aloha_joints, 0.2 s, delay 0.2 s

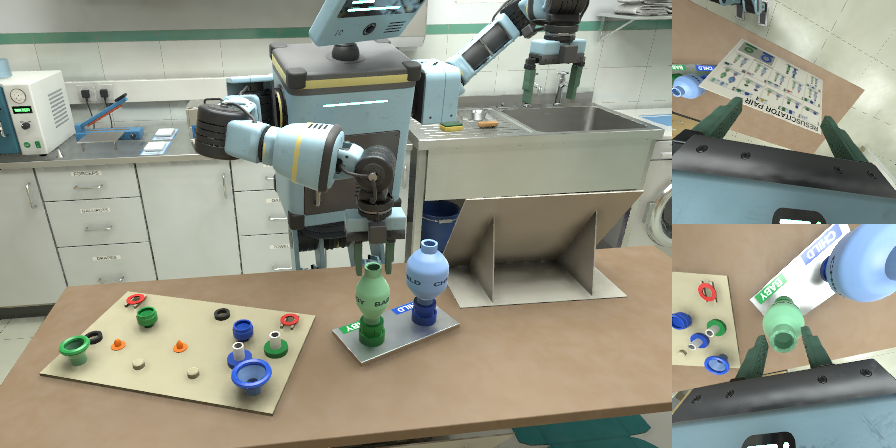R joints 109 23 -104 86 99 -80 74, 504 -101 191, 0 0 -100, 23 97 0, 47. L joints 8 129 22 104 133 -95 25, 339 391 463, 0 0 -100, 0 100 0, 110. Torso joints 504. Base. Camera 1298 -424 700, -86 27 -43, 30 95 -1
[0.144, 2.260, 0.391, 1.824, 2.318, -1.655, 0.444, 1.00, 1.907, 0.395, -1.807, 1.493, 1.724, -1.404, 1.300, 0.43, 0.504, 0.000, 0.000, 0.000]

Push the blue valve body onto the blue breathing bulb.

[0.143, 2.260, 0.390, 1.825, 2.317, -1.655, 0.444, 1.00, 1.942, 0.396, -1.816, 1.496, 1.757, -1.414, 1.295, 0.43, 0.504, 0.000, 0.000, 0.000]
